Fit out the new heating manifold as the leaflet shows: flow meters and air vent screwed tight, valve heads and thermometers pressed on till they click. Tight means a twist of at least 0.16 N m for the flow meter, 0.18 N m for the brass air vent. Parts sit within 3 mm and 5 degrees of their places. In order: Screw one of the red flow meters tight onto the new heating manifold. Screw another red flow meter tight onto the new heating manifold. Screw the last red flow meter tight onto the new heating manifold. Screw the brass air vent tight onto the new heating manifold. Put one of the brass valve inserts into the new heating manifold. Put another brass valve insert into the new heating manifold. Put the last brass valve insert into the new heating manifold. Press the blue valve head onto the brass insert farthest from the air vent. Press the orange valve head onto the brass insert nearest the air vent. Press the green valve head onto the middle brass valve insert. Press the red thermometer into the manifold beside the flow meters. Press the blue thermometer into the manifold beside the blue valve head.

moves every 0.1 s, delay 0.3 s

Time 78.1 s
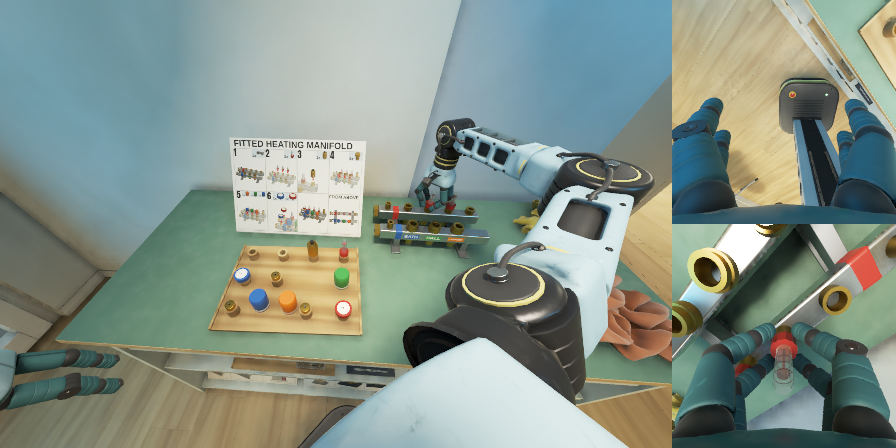C544 R577610390500600499429501571014t518485631i519515631m481515631r481485631e595548316 L415584257500600499575500566111t519566631i519434631m481434631r481566631e386556192 E459544

R500499499500431501500
R500499499500430500500
R500499499500430500500
R500499498500429500500
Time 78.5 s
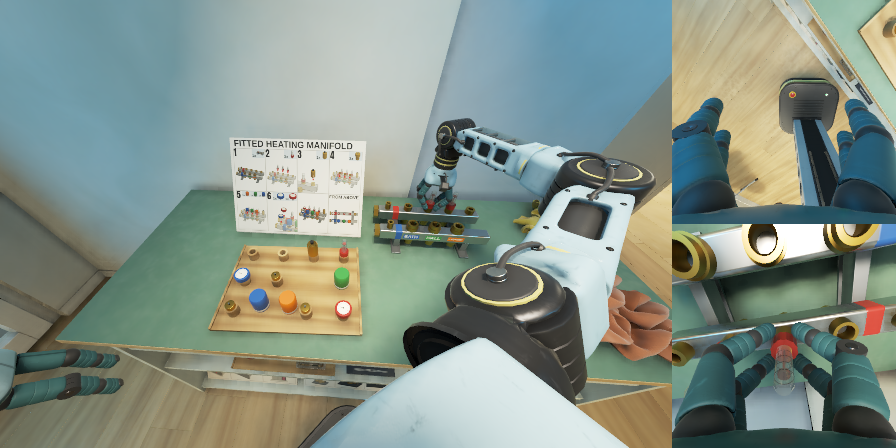C544 R577610390500600500401500515014t518485631i519515631m481515631r481485631e595548316 L415584257500600499575500566111t519566631i519434631m481434631r481566631e386556192 E459544

R500499498500429500500
R500499499500429500500
R500498499500430500500
R499499499500430500500
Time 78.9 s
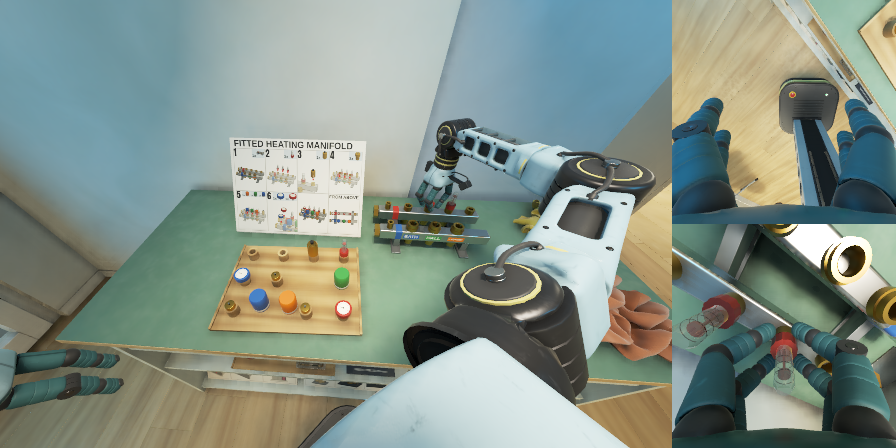C544 R577610390500600500413500450014t518485631i519515631m481515631r481485631e595548316 L415584257500600499575500566111t519566631i519434631m481434631r481566631e386556192 E459544

R500499498500430500500e501504501
R500499498500429500500
R500498499500429500500
R500499499500429500500
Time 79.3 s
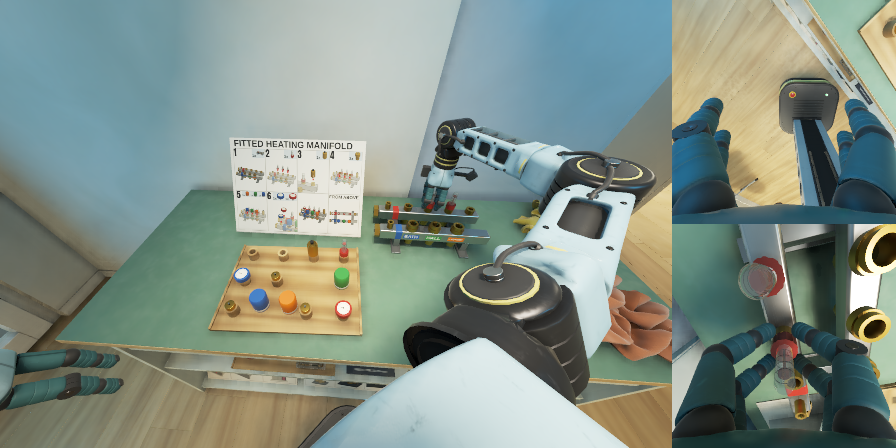C544 R577610390500600500482500402014t518485631i519515631m481515631r481485631e595548316 L415584257500600499575500566111t519566631i519434631m481434631r481566631e386556192 E459544

R499499499500429500500
R500499499500431501500t500494500i500507500m500506500r500493500
R500499499500440501500t500492500i500508500m500508500r500492500
R500499499500453501500i500508500
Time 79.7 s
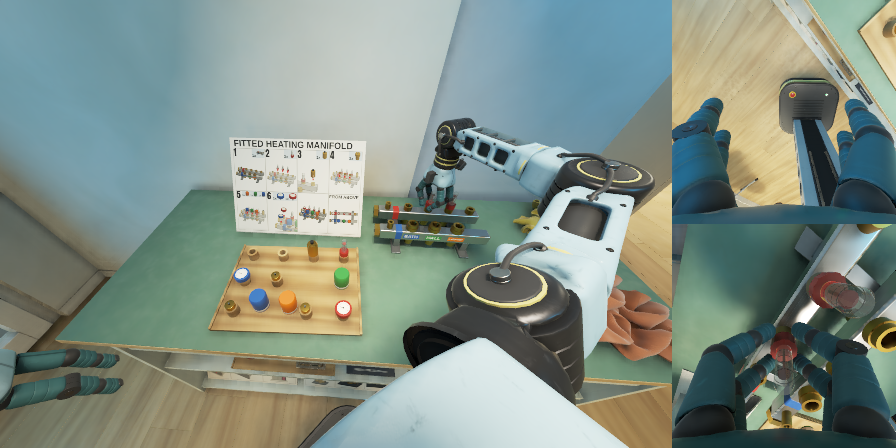C544 R577609390501600500548499412014t518485631i519515631m481515631r481485631e595548316 L415584257500600499575500566111t519566631i519434631m481434631r481566631e386556192 E459544

R500499498500470500500
Rr500498500
hold
hold
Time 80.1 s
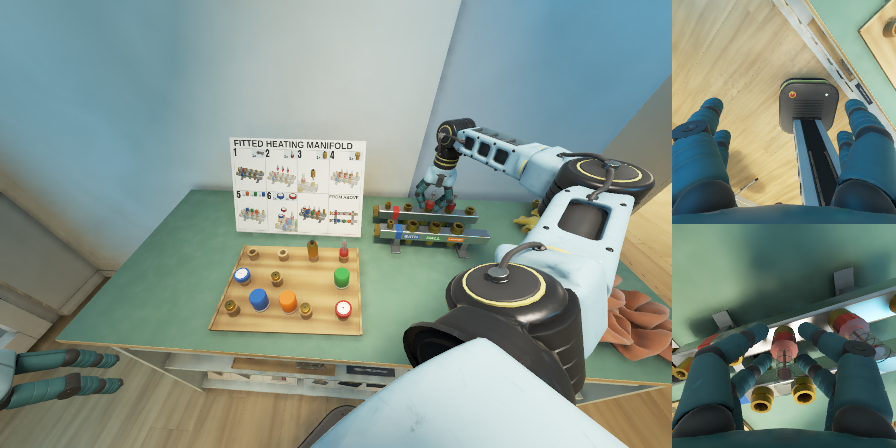C544 R577609390500600500594500466028t518477631i519522631m481522631r481478631e595548316 L415584257500600499575500566111t519566631i519434631m481434631r481566631e386556192 E459544

R499499496
R498499492
R497499488
R497499486t500506500i500494500m500495500r500506500
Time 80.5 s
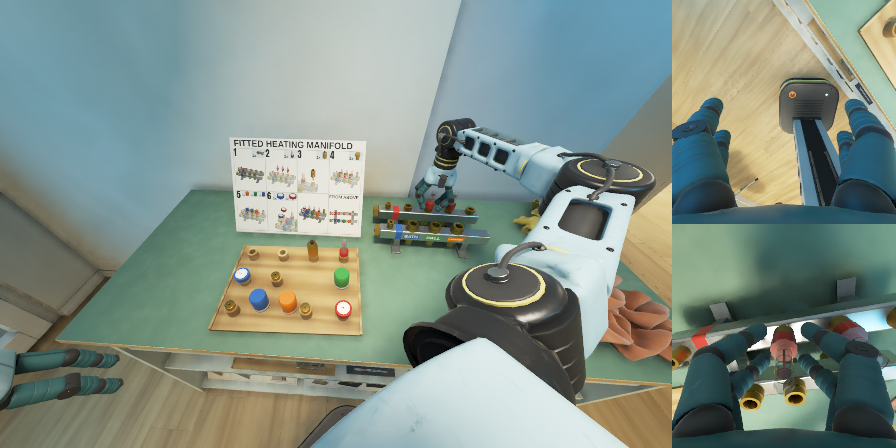C544 R577609390500600500597500475031t518477631i519523631m481523631r481477631e595548316 L415584257500600499575500566111t519566631i519434631m481434631r481566631e386556192 E459544

R497499488t500502499i500496499m500496499r500505499
R498499491t500511496i500483494m500483494r500518494
Rt500499500i500495500m500496500r500505500
Ri500501501m500498501r500503501
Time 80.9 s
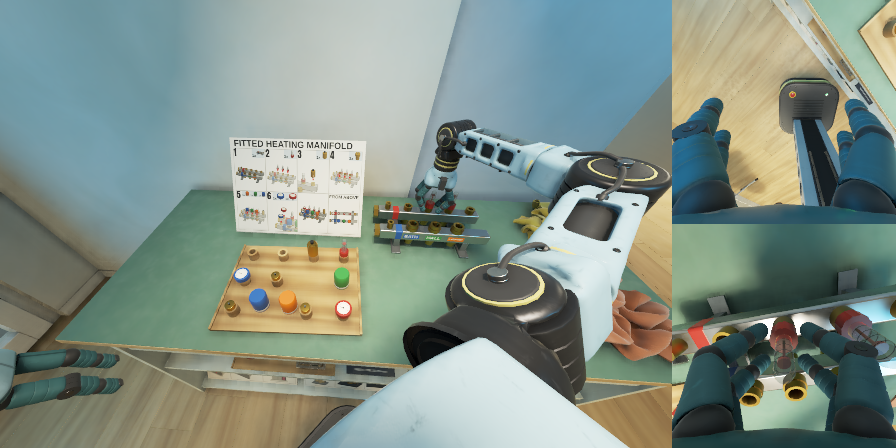C544 R576609386501600500597499474026t518479631i519522631m481521631r481479631e597547314 L415584257500600499575500566111t519566631i519434631m481434631r481566631e386556192 E459544

Rt500498501m500501503r500499503
hold
Rt500508498i500486496m500490497r500510496
Rt500518493i500471487m500476487r500524486
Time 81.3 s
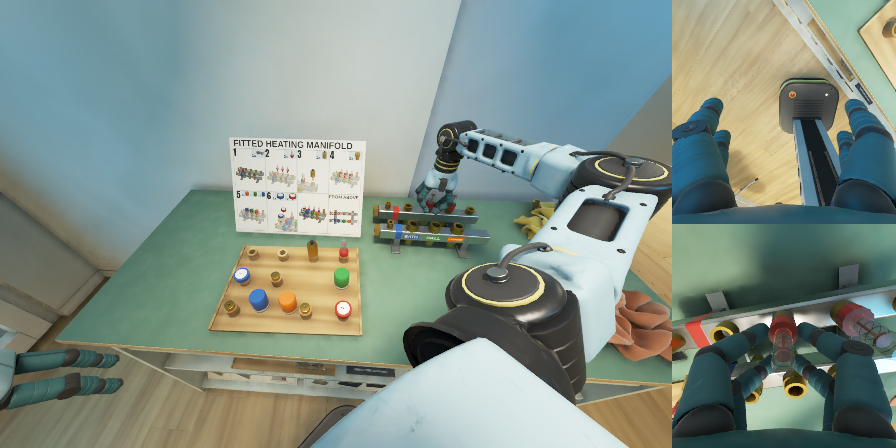C544 R576610385500600500597500474025t518479631i519520631m481515630r481487630e598545312 L415584257500600499575500566111t519566631i519434631m481434631r481566631e386556192 E459544

Rt500526488i500460476m500466477r500534476
R499499499500503500500t500525488m500473480r500527480
R498499500501508500500t500526488i500461476m500473481r500527481
R497498500501515500500
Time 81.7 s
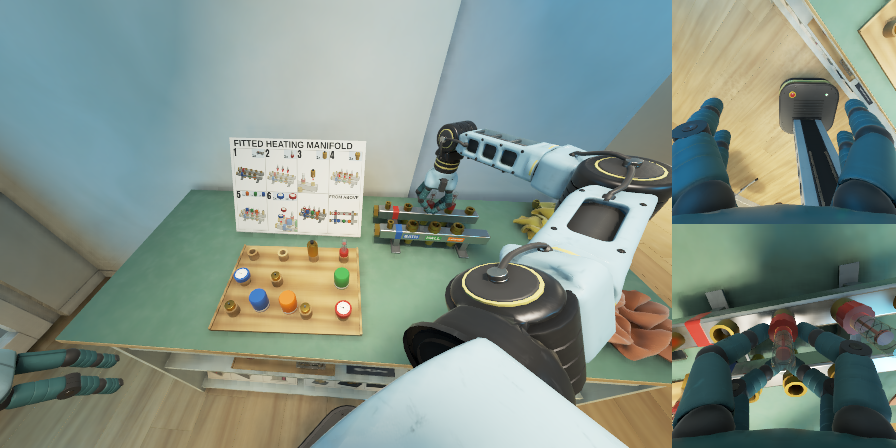C544 R576610385500600500597500474021t518481630i519518631m481506628r481495627e598545312 L415584257500600499575500566111t519566631i519434631m481434631r481566631e386556192 E459544

R497498501501521500500t501525488
R496498501500524500500
R496498501500526500500
R496498502500526500500
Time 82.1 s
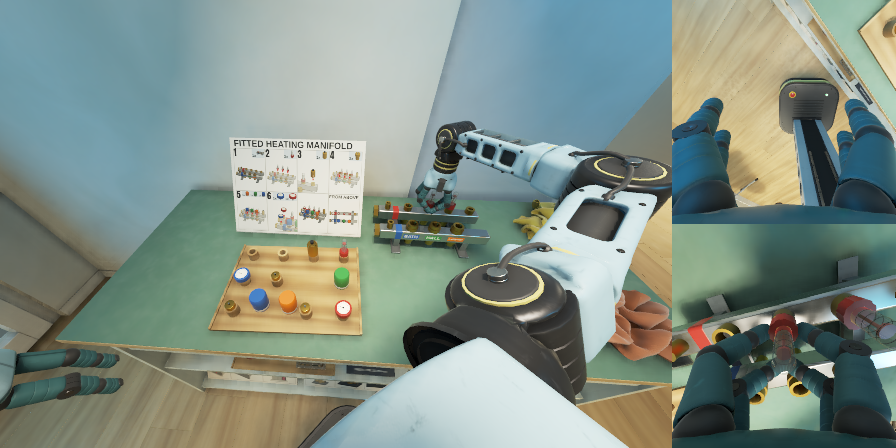C544 R575610385500600500595499468020t518482630i519518631m481506627r481496627e598546312 L415584257500600499575500566111t519566631i519434631m481434631r481566631e386556192 E459544

R497499502501527500500
R497499502501527500500
R497499503501527500500
R497498503501527500500
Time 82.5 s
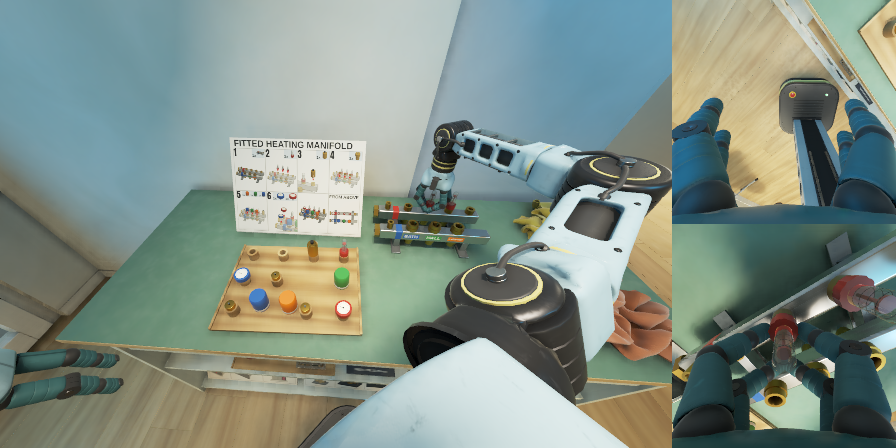C544 R574610386500600499583499444020t519482630i519518631m481506627r481496627e597546313 L415584257500600499575500566111t519566631i519434631m481434631r481566631e386556192 E459544

R498498503501527500500
R498498503501526500500
R499498503500526500500
R499498503500527500500
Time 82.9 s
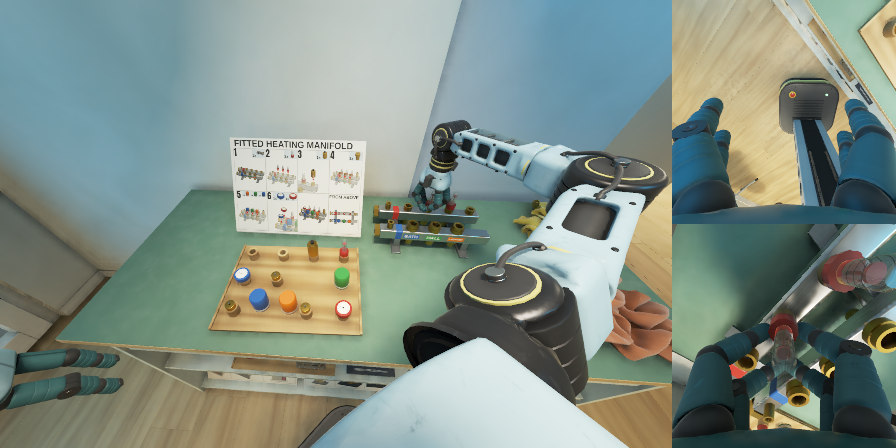C544 R573610387500600500560499420020t519482630i519518631m481506627r481496627e596547314 L415584257500600500575500566111t519566631i519434631m481434631r481566631e386556192 E459544

R499498503501527500500
R499498503501527500500
R500498504501527500500
R500498503500526500500
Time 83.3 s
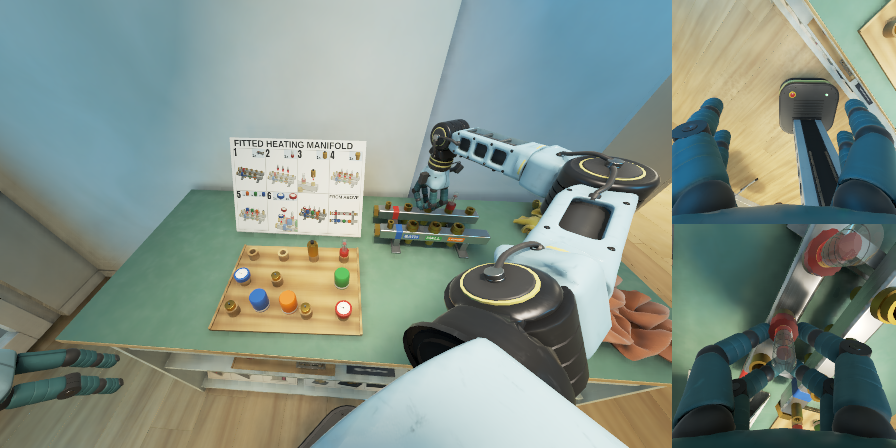C544 R572610388500600499538499408020t519482630i519518631m481506627r481496627e596547315 L415584257500600499575500566111t519566631i519434631m481434631r481566631e386556192 E459544

R500499503500526499500
R501499503500526499500
R501498503501527499500
R502498503501527500500
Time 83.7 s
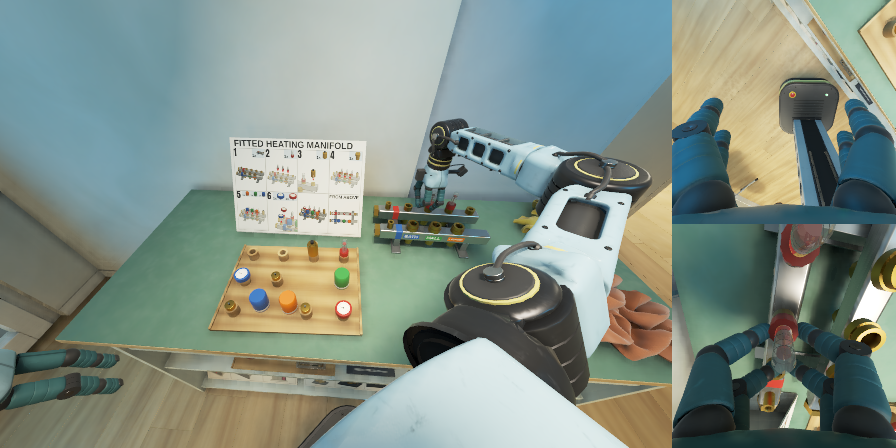C544 R572610389500600499506499400020t519482630i519518631m481506627r481496627e595548316 L415584257500600499575500566111t519566631i519434631m481434631r481566631e386556192 E459544

R502498503501527500500
R502498503501526500500
R502498503500526499500
R502498502500521499500
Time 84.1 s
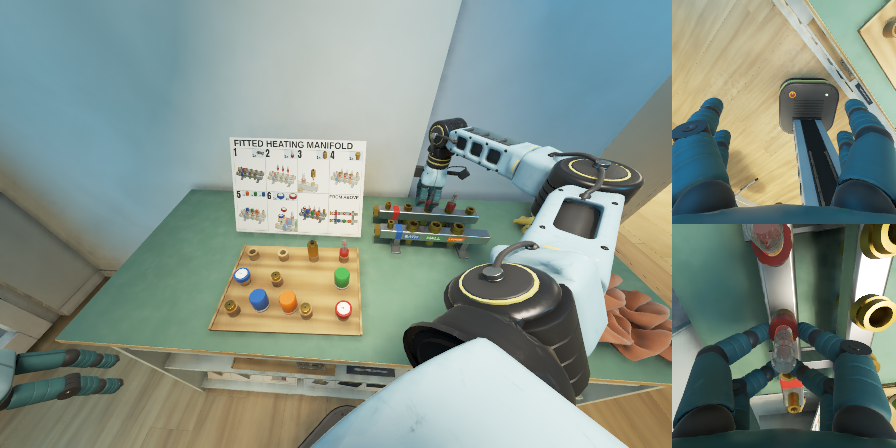C544 R572610391500600500477500403020t519482630i519518631m481506627r481496627e594549317 L415584257500600499575500566111t519566631i519434631m481434631r481566631e386556192 E459544

R502498501500516500500i501460475
R501498500501512500500
R501498500501511500500
R500499498500498500500
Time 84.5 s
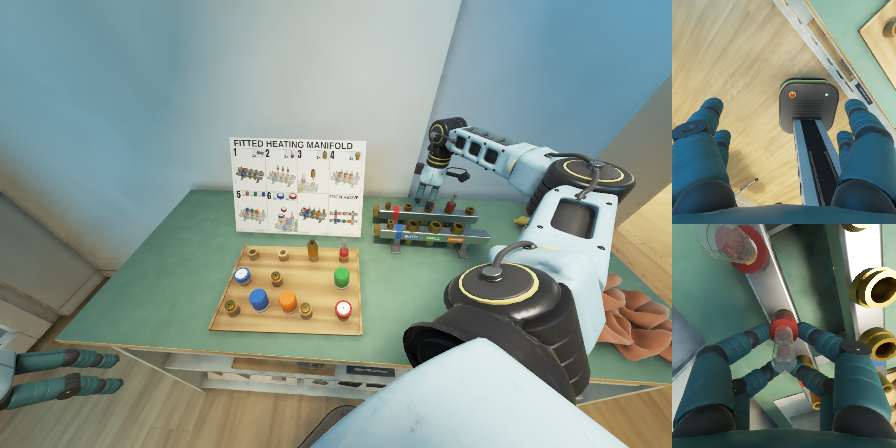C544 R573610392500600499453499412020t518482630i519518631m481506627r481496627e593550318 L415584257500600499575500566111t519566631i519434631m481434631r481566631e386556192 E459544

hold
hold
hold
hold
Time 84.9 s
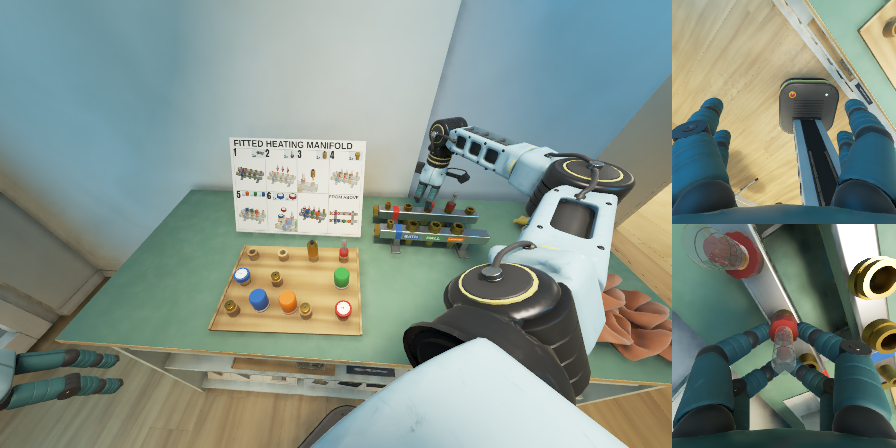C544 R573610392500600500448500415020t518482630i519518631m481506627r481496627e593550318 L415584257500600499575500566111t519566631i519434631m481434631r481566631e386556192 E459544

Rt500518493i500470485m500480488r500520488
Rt500505498i500491497m500494497r500506497
Rt500499500i500501500m500501500r500499500
Rt500497500i500503500m500503500r500497500
R500499499t500496500i500505500m500504500r500496500
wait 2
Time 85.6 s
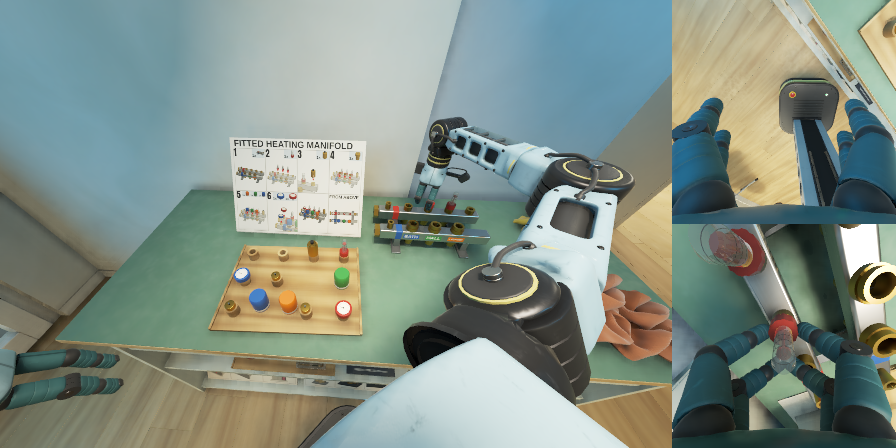C544 R573610392500600499451499413022t518480630i519519631m481507628r481495627e593550318 L415584257500600499575500566111t519566631i519434631m481434631r481566631e386556192 E459544

Rt501501500m500509502r500489502
Rt501500501m500511503r500488503
Rm500511503r500488503
Rr500492502
Rm500504501r500495501
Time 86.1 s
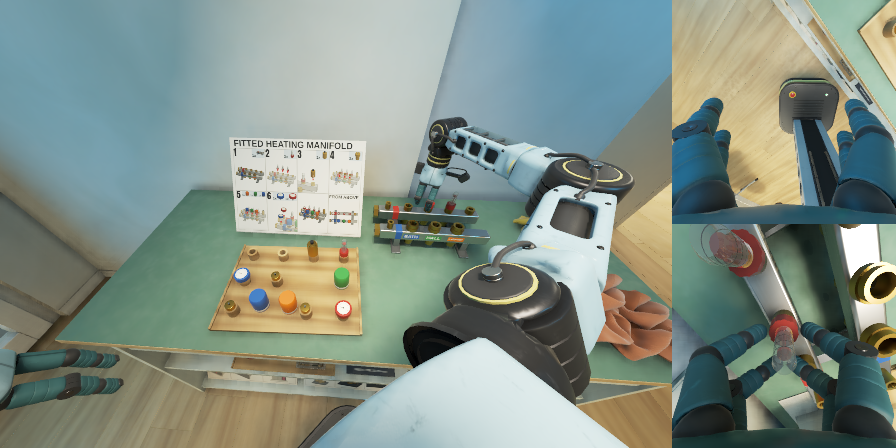C544 R573610392500600499450499413031t518477630i519524631m481512628r481490628e593550318 L415584257500600499575500566111t519566631i519434631m481434631r481566631e386556192 E459544

hold
Rm500502500
hold
R500497499m500501500
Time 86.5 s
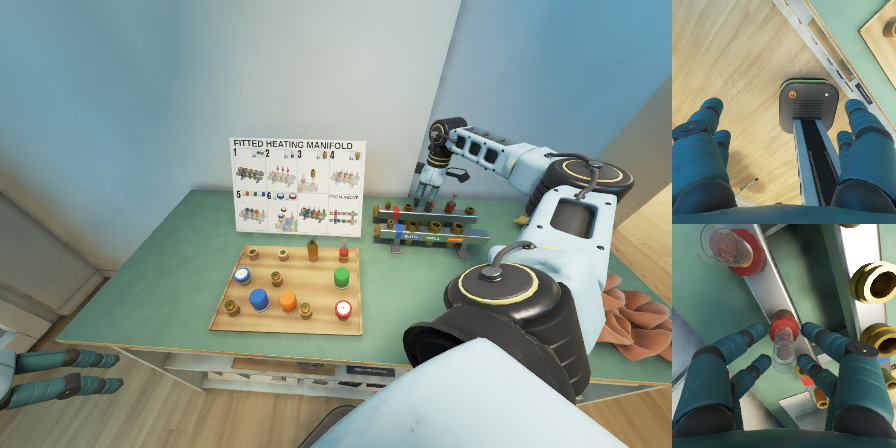C544 R573610392500600499450499413031t519477631i519524631m481522631r481478631e593550318 L415584257500600499575500566111t519566631i519434631m481434631r481566631e386556192 E459544

R500491499
R500482499
R500470498
R498460497t500502500i500498500m500499500r500501500
R492456493500499500500t500507498i500489497m500490497r500510497
R482457488500496500500t500504500i500496500m500496500r500504500
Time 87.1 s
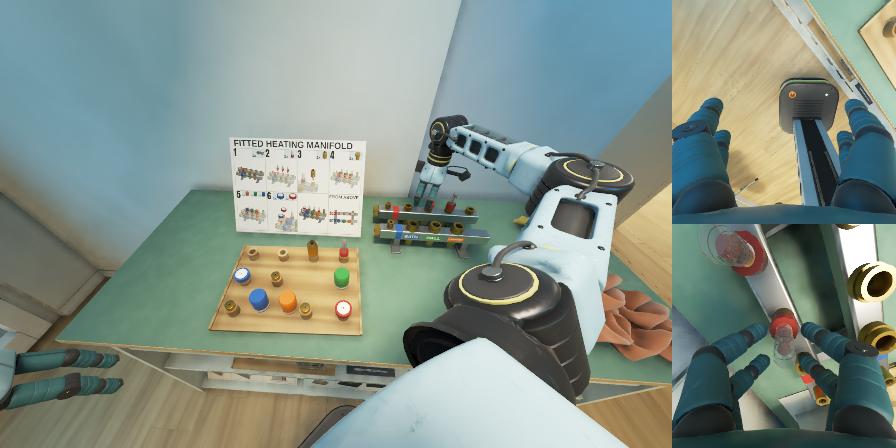C544 R573608392500600499450499413031t519477631i519524631m481523631r481477631e593550318 L415584257500600499575500566111t519566631i519434631m481434631r481566631e386556192 E459544

R465468477500490500500t500508498i500487496m500487497r500513497
R449479468500483500500t500498501i500501501m500502501r500498501
R438491461500473500500t500506498i500490497m500491497r500508497
R432499457499464500500t500497501i500505502m500505502r500495502
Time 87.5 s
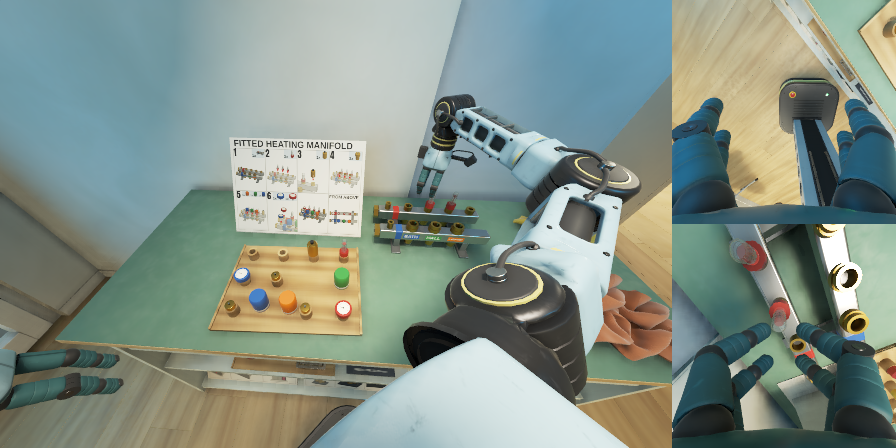C544 R571595391500600500451500413021t519481630i519518630m481518630r481482630e593549318 L415584257500600499575500566111t519566631i519434631m481434631r481566631e386556192 E459544

R431505456499456500500t500498501
R431509455499452501500i500507502
R431513455499450501500
R431515455499449501500
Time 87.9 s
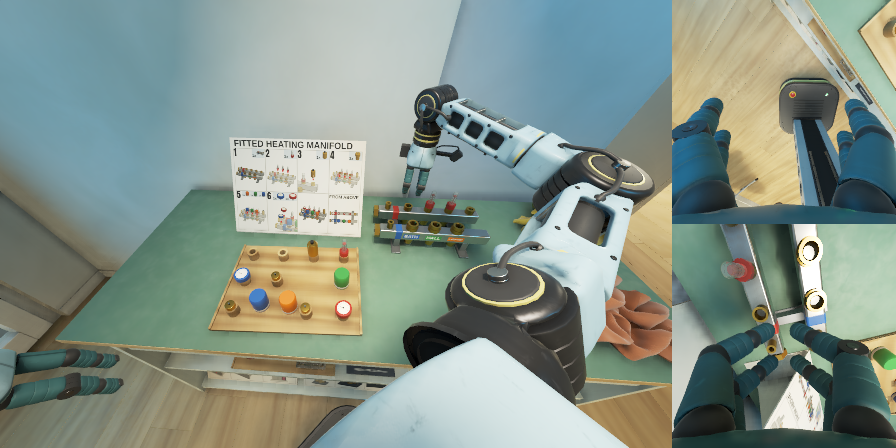C544 R553590381501600501474501403012t519485629i519513629m481513629r481487629e594547317 L415584257500600499575500566111t519566631i519434631m481434631r481566631e386556192 E459544

R432519456499449501500r500499500
R434522458499450501500
R441525463499456501500
R451526469499463501500e474520518
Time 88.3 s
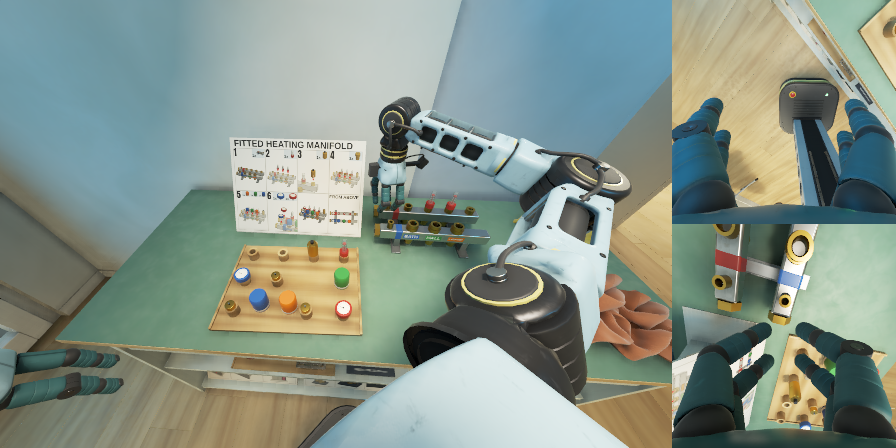C544 R532594367501600501526500403022t519481631i519519631m481519631r481481631e591550320 L415584257500600499575500566111t519566631i519434631m481434631r481566631e386556192 E459544

R467523477499473501500e483513511
R480518485500481501500e490508506
R491511492500489501500
R496506496
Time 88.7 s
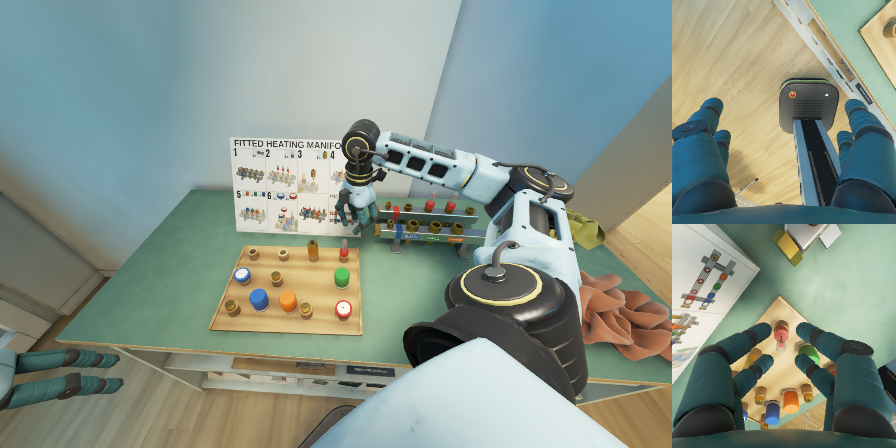C544 R515600357501600500565500424022t519481631i519519631m481519631r481481631e583558327 L415584257500600499575500566111t519566631i519434631m481434631r481566631e387556192 E459544

hold
hold
hold
hold
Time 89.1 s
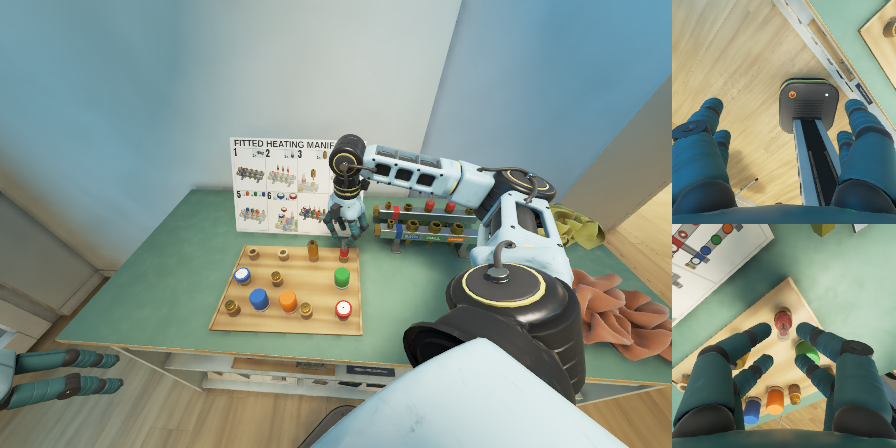C544 R508606352500600500580500440022t519481631i519519631m481519631r481481631e580560328 L416584257500600500575500566111t519566631i519434631m481434631r481566631e387556192 E459544

R501507499t500502500i500498500m500499500r500502500
R501515499t500506498i500491497m500490497r500509497
R501527499t500504500i500496500m500496500r500504500
R500534499t500507498i500489497m500489497r500510497
R500535499t500498501i500502501m500501501r500498501
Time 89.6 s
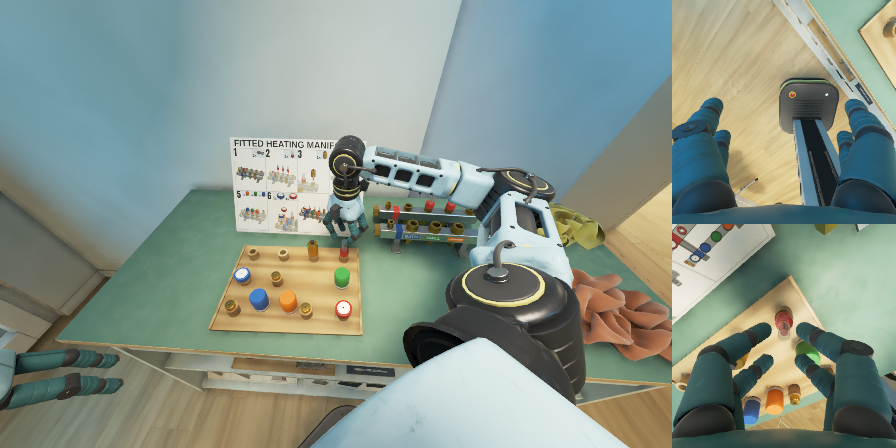C544 R508607352500600500580500440022t519481631i519519631m481519631r481481631e580560328 L415584257500600500575500566111t519566631i519434631m481434631r481566631e387556192 E459544

R500532499t500505498i500492497m500491497r500509497
R501524499t500502502i500499502m500499502r500501502
R501516499t500503501m500498501
R501509499t500502501i500500502m500499502r500500502
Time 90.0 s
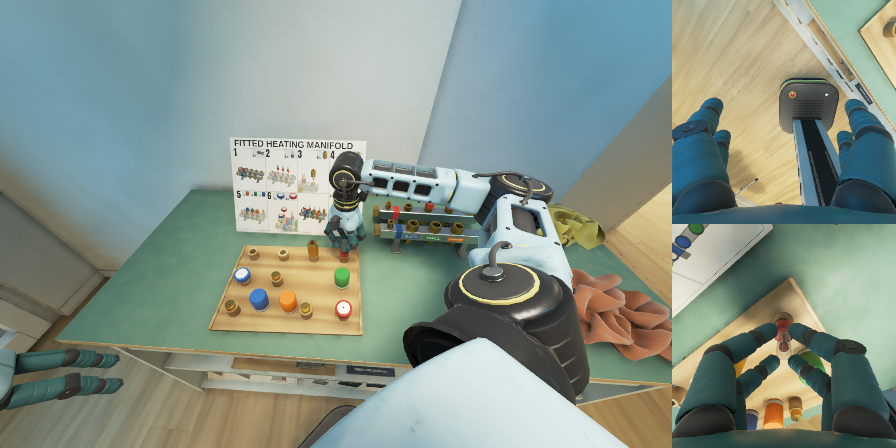C544 R508616352500600500580500440008t519487630i519511629m481511630r481488629e580562328 L415584257500600500575500566111t519566631i519434631m481434631r481566631e387556192 E459544

R500504499t500505500i500497501m500497501r500503501
Rt500505500i500495500m500496500r500504500
Rt500505500m500496500r500505500
Rt500505497i500492496m500491496r500508496
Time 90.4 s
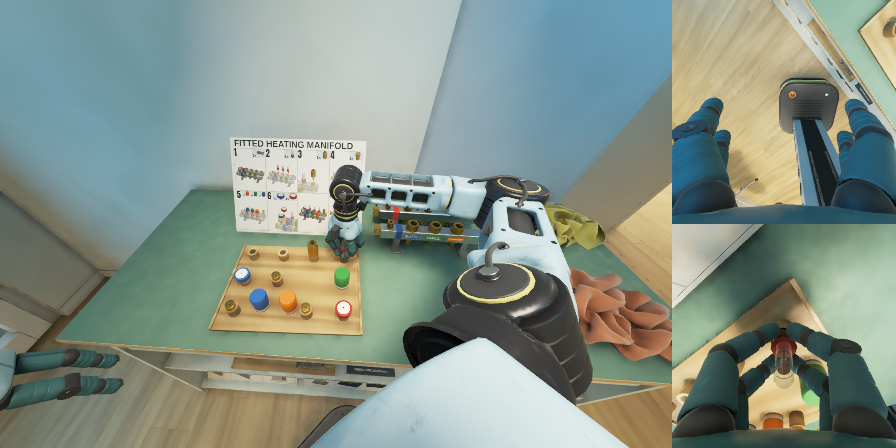C544 R508623352500600500580500440005t519489631i519510631m481509631r481490631e580563328 L415584257500600500575500566111t519566631i519434631m481434631r481566631e387556192 E459544

Rt500515492i500477487m500476487r500523487
Rt500524485i500465475m500465474r500535475
hold
R501498499t499517491i500473483m500473482r500527483
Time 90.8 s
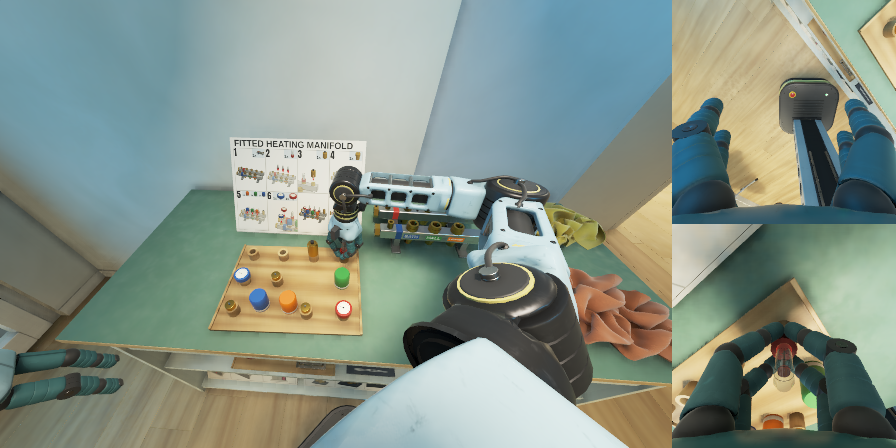C544 R508623352500600500580500440000t519493632i519508632m481507632r481492632e580563328 L415584257500600500575500566111t519566631i519434631m481434631r481566631e387556192 E459544

R501493499
R501485500
R505474503500496500500
R512465508500490500500
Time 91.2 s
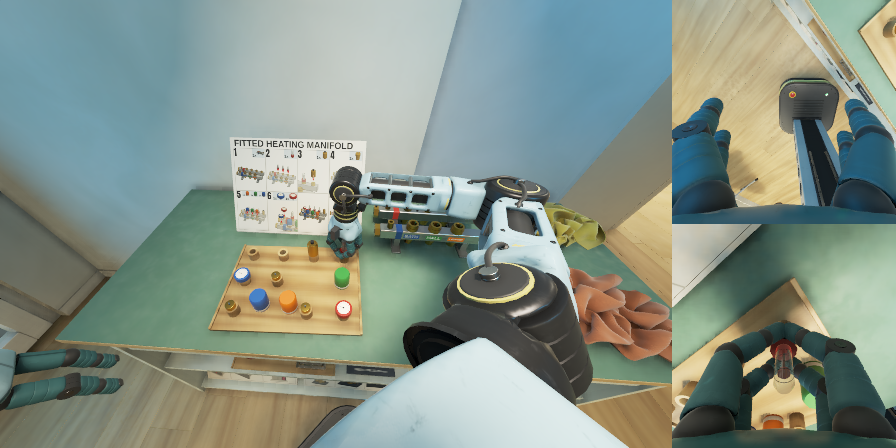C544 R508623352500600500580500440000t519495630i519505630m481505631r481495630e580563328 L415584257500600499575500566111t519566631i519434631m481434631r481566631e387556192 E459544

R523461516500478500500
R534462524500465500500t500518490i500472482m500471481r500528482
R543466530500451500500t500520488i500469478m500468477r500531478
R549472534500440500500t500522485i500466474m500465473r500534474
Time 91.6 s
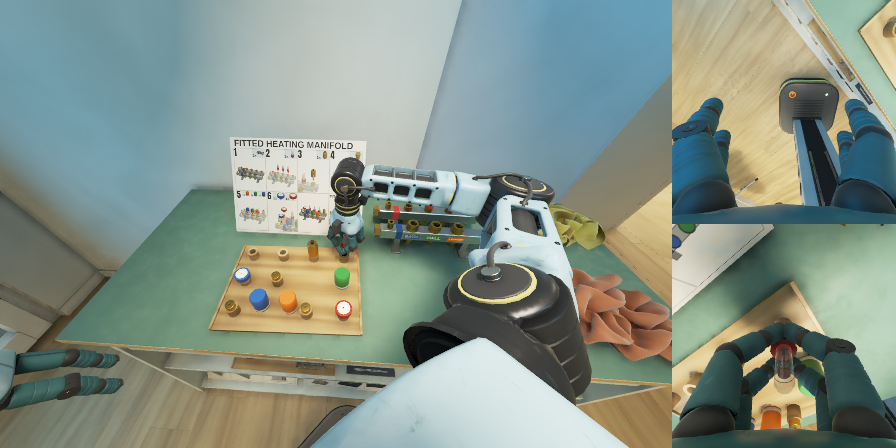C544 R509619353500600500581500442000t519495630i519505630m481505631r481494630e581561327 L416584257500600499575500566111t519566631i519434631m481434631r481566631e387556192 E459544

R552477536500432500500t499523485i500465473m500464472r500536473
R553482537500428500500
R554486538500426500500
R555489538501426500500
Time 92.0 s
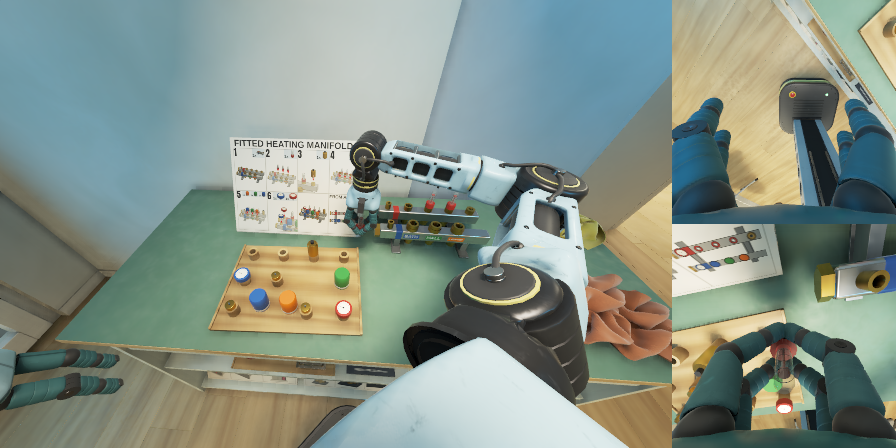C544 R521606362500600500599500485000t519496630i519505630m481504631r481495630e587555324 L415584257500600500575500566111t519566631i519434631m481434631r481566631e387556192 E459544

R555493538501426500500
R555497538501428500500
R553502537501434499500
R549507534501443499500
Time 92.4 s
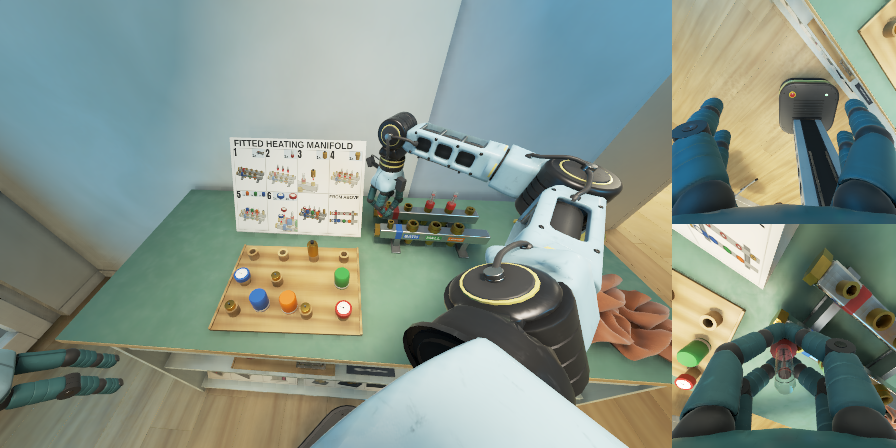C544 R535602373499600499586501551000t519496629i519505630m481504631r481495630e591551320 L415584257500600500575500566111t519566631i519434631m481434631r481566631e386556192 E459544

R538511525501457499500
R525512516501470499500
R513509508501483499500
R505505503
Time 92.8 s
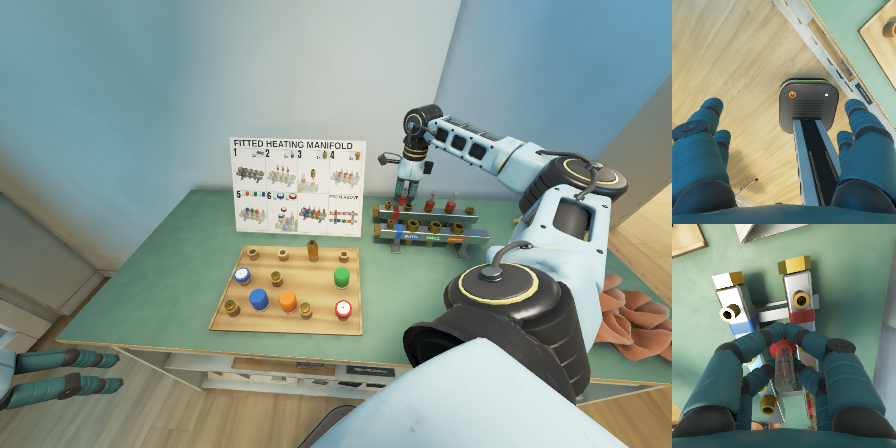C544 R554601387499600499520501598000t519496629i519505630m481504631r481495630e591550320 L415584257500600500575500566111t519566631i519434631m481434631r481566631e386556192 E459544

Rt499518489i500471480m500470479r500529480
Rt499516491i500473483m500473482r500526483
hold
hold
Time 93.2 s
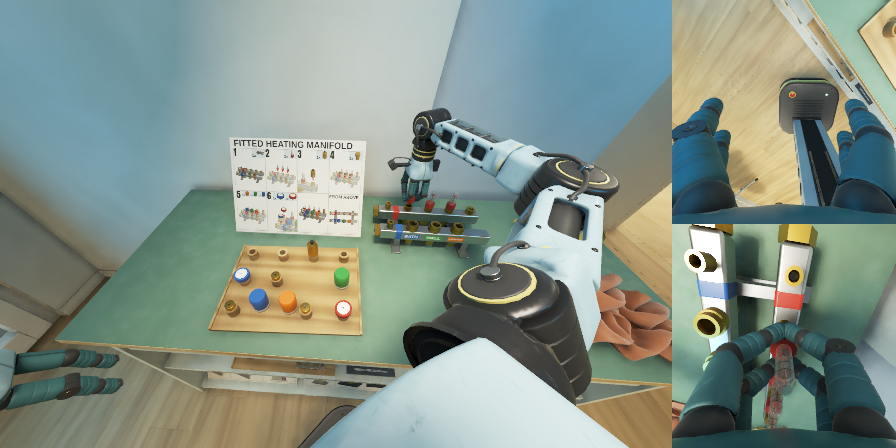C544 R561605391500600499494501600000t519496629i519505630m481504631r481495630e591551321 L415584257500600500575500566111t519566631i519434631m481434631r481566631e386556192 E459544

R500500498r500527483
R500501498i500473483
R500502498
R500504499
R500505499
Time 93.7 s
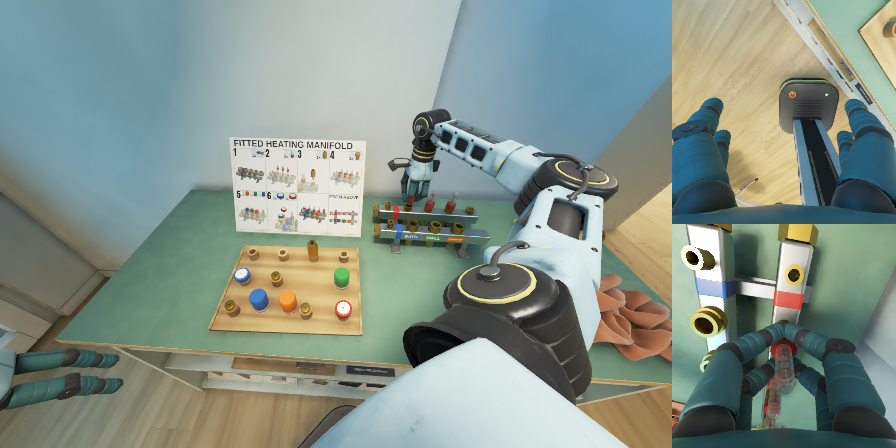C544 R561605391500600500493500600000t519496629i519506630m481505631r481495630e591551321 L415584257500600499575500566111t519566631i519434631m481434631r481566631e386556192 E459544

R499505499
R499505499
R500505498
R500504498500499500500
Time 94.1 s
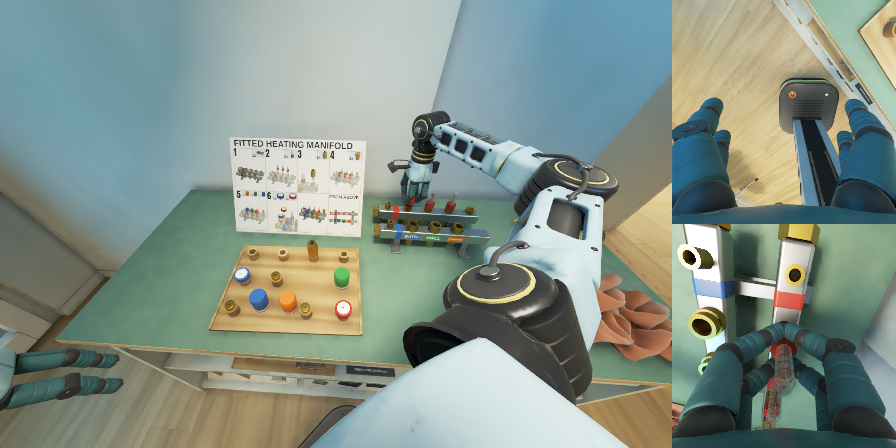C544 R561606391500600500493500600000t519496629i519506630m481505631r481494631e591552321 L415584257500600499575500566111t519566631i519434631m481434631r481566631e386556192 E459544

hold
Rt500519489i500470479m500470479r500530479
Rt500521487i500467476m500467475r500533476
Rt499523485i500464472m500464471r500536472
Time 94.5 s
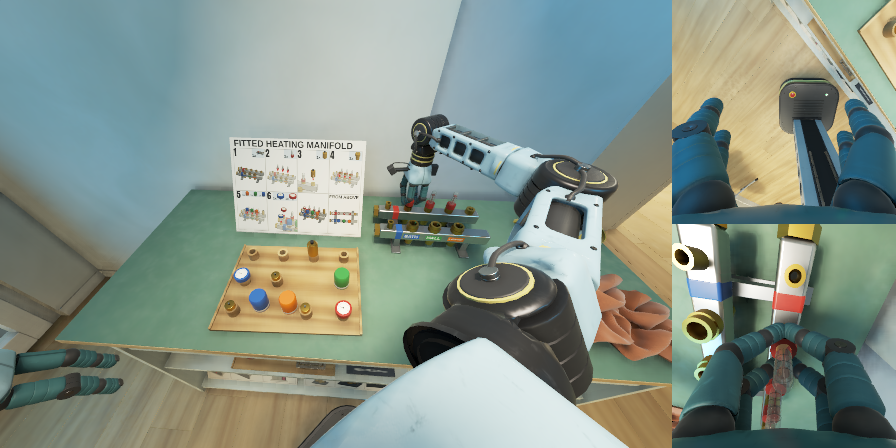C544 R561608391500600500493500600000t519496629i519506630m481505631r481495631e591552321 L415584257500600499575500566111t519566631i519434631m481434631r481566631e386556192 E459544

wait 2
R500501498500511500500m500464472
R500501499500524500500
R500501499500543500500
R500501499500557500500
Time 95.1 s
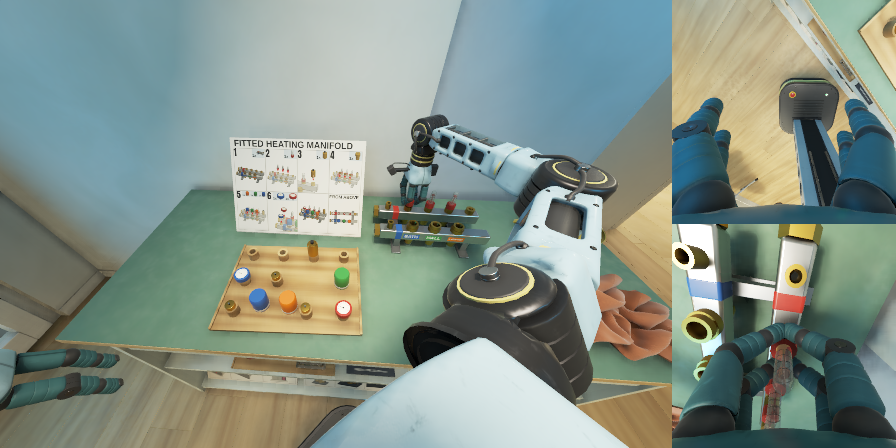C544 R561608391500600500493500600000t519496629i519505630m481504631r481495630e591552321 L415584257500600499575500566111t519566631i519434631m481434631r481566631e386556192 E459544

R500501498500567500500
R500501498500571500500
R500501498501573500500
R500501499501574500500
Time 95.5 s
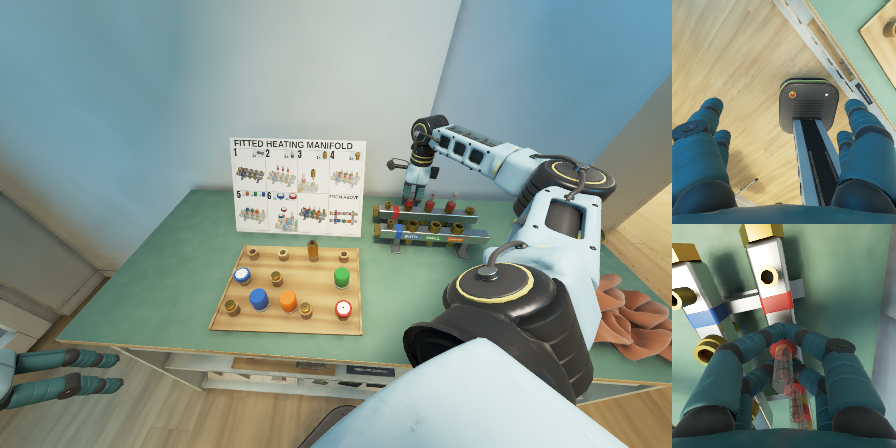C544 R561608391500600500528500596000t519496629i519505630m481505631r481495630e590552321 L415584257500600500575500566111t519566631i519434631m481434631r481566631e386556192 E459544

R500501499501574500500
R500501499500574500500
R500501499500574500500
R500501499500574500500
